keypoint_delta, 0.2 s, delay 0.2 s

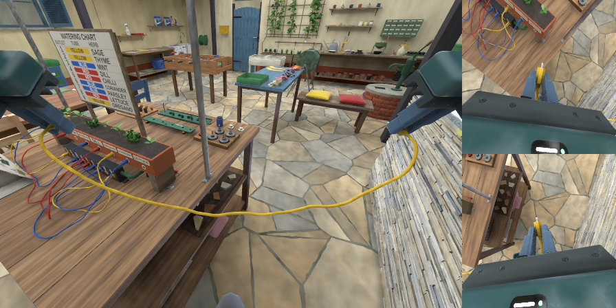R 291 138 277, 0 87 50, 100 0 1, 13. L -289 137 275, -1 87 50, 100 1 1, 13. Base. Head 0 35. Camera 580, 0 58 82, 100 0 0

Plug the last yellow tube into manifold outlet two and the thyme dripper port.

R499500500514499500488499499 L499500500488500499514500500 B474560483
